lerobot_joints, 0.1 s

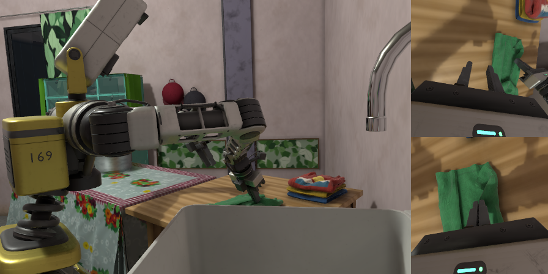R joints 92 16 -118 79 -115 46 76, 595 -50 41, 52 11 -85, 9 -99 -8, 2. L joints 92 46 -96 89 91 -57 -140, 569 177 138, 35 -32 -88, -11 -95 30, 33. Torso joints 307. Base. Camera -187 -873 400, 57 81 -12, 81 -58 -5
{"right_j1.pos": 92.4, "right_j2.pos": 16.3, "right_j3.pos": -118.1, "right_j4.pos": 78.9, "right_j5.pos": -115.0, "right_j6.pos": 45.9, "right_j7.pos": 76.0, "right_grip.pos": 2, "left_j1.pos": 92.0, "left_j2.pos": 46.0, "left_j3.pos": -96.4, "left_j4.pos": 88.8, "left_j5.pos": 91.0, "left_j6.pos": -56.7, "left_j7.pos": -140.3, "left_grip.pos": 30, "t1.pos": 306.6, "forward.pos": 0.0, "left.pos": 0.0, "turn_left.pos": 0.0}

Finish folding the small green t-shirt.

{"right_j1.pos": 91.1, "right_j2.pos": 15.0, "right_j3.pos": -117.7, "right_j4.pos": 76.5, "right_j5.pos": -112.8, "right_j6.pos": 45.8, "right_j7.pos": 73.9, "right_grip.pos": 0, "left_j1.pos": 92.0, "left_j2.pos": 46.0, "left_j3.pos": -96.4, "left_j4.pos": 88.8, "left_j5.pos": 91.0, "left_j6.pos": -56.6, "left_j7.pos": -140.3, "left_grip.pos": 30, "t1.pos": 306.6, "forward.pos": 0.0, "left.pos": 0.0, "turn_left.pos": 0.0}
